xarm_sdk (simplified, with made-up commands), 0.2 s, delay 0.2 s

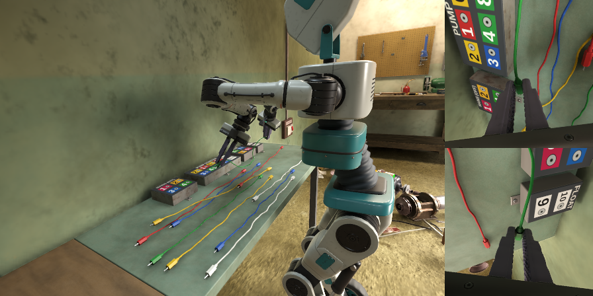R 487 -392 109, 34 -52 -79, 88 -11 46, 13. L 479 126 108, 35 43 -83, -88 -15 -45, 13. Base. Camera -111 942 450, 55 -79 -27, -83 -56 -7
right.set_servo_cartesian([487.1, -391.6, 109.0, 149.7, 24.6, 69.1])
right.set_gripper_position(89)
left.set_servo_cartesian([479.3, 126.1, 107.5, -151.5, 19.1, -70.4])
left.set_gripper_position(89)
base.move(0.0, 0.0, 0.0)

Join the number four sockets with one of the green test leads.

right.set_servo_cartesian([476.3, -301.3, 129.2, 141.3, 10.6, 61.6])
right.set_gripper_position(0)
left.set_servo_cartesian([469.5, 156.4, 128.4, -143.3, 6.4, -63.8])
left.set_gripper_position(1)
